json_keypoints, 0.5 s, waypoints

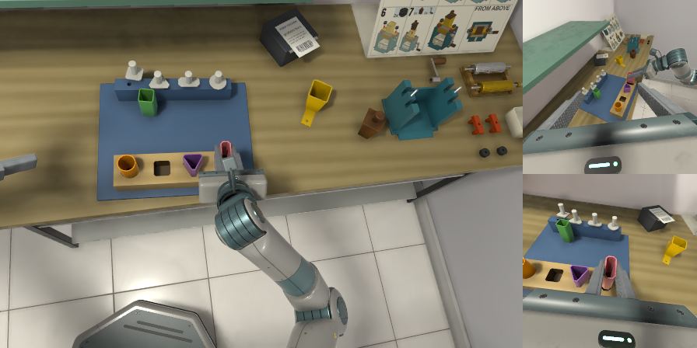R 645 -80 968, 73 25 -64, 32 -95 0, 23. L 492 230 1219, 64 -57 -51, -65 -76 4, 128. Base. Camera 318 -108 1773, 34 -7 -94, 22 -96 16
{"right": {"points": [557.0, -109.0, 1044.0, 637.9, -59.3, 967.6, 651.5, -99.8, 967.5]}, "left": {"points": [414.4, 298.9, 1279.6, 443.5, 173.8, 1221.5, 539.6, 286.3, 1215.9]}, "base": [0.0, 0.0, 0.000]}

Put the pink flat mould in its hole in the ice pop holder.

{"right": {"points": [557.9, -109.9, 1031.7, 640.2, -61.9, 956.2, 652.1, -97.7, 956.0]}, "left": {"points": [414.6, 299.0, 1279.7, 443.6, 174.0, 1221.5, 539.6, 286.4, 1215.8]}, "base": [0.1, 0.0, 0.000]}
